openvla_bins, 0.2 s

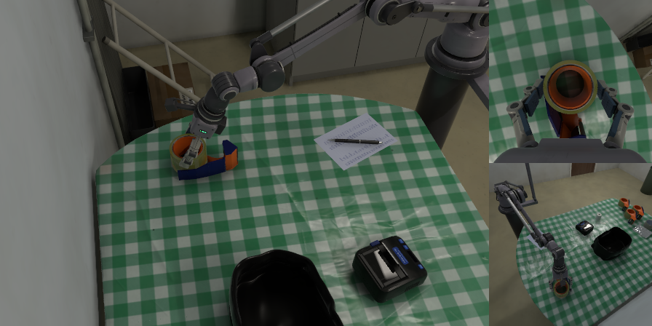R -141 -36 1305, -42 54 73, 7 -78 62, 89. Camera 1040, 0 -64 -77

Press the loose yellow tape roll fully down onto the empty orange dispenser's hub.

128 128 128 128 128 128 191
